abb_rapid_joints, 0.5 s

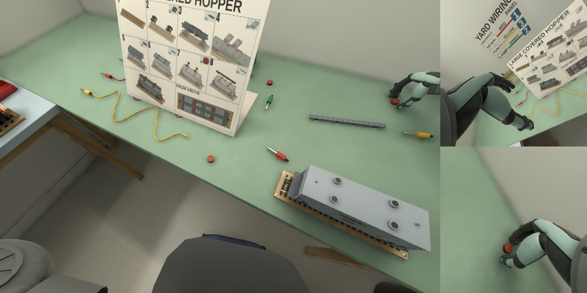R joints 68 76 -47 75 95 -61 27, 677 -422 813, 1 0 -100, 100 10 2, 33, tips 13 17 105, 18 62 105, 3 62 105. L joints 54 107 11 93 145 -120 56, 454 432 1148, 0 0 -100, -100 10 0, 72, tips 13 3 104, 17 -82 105, 3 -82 105. Torso joints 118. Base. Camera 228 16 1200, 47 14 -87, 18 -98 -6
T_ROB_R: MoveAbsJ [68.2,75.7,-46.6,75.0,94.9,-60.7,27.1], vmax, fine, tool0;
T_ROB_R: g_MoveTo 33.0;
T_ROB_R: Set_thumb [12.6,16.7,104.5];
T_ROB_R: Set_index [17.9,62.4,105.1];
T_ROB_R: Set_middle [3.2,62.2,105.3];
T_ROB_L: MoveAbsJ [53.7,107.3,11.4,93.0,144.9,-120.3,55.8], vmax, fine, tool0;
T_ROB_L: g_MoveTo 72.2;
T_ROB_L: Set_thumb [12.7,3.1,104.3];
T_ROB_L: Set_index [17.4,-81.7,105.3];
T_ROB_L: Set_middle [2.9,-81.7,105.2];
Set_torso [118.0];
Set_base [0.0,0.0,0.0];

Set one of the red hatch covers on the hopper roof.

T_ROB_R: MoveAbsJ [68.1,75.5,-46.7,74.8,94.8,-60.6,27.0], vmax, fine, tool0;
T_ROB_R: g_MoveTo 23.0;
T_ROB_R: Set_thumb [12.4,22.1,104.4];
T_ROB_R: Set_index [17.9,58.4,105.1];
T_ROB_R: Set_middle [3.2,57.2,105.3];
T_ROB_L: MoveAbsJ [53.9,107.6,10.7,92.9,144.8,-119.6,55.3], vmax, fine, tool0;
T_ROB_L: g_MoveTo 72.6;
T_ROB_L: Set_thumb [13.1,4.0,104.4];
T_ROB_L: Set_index [17.3,-82.0,105.2];
T_ROB_L: Set_middle [3.0,-82.2,105.1];
Set_base [0.2,0.1,0.0];
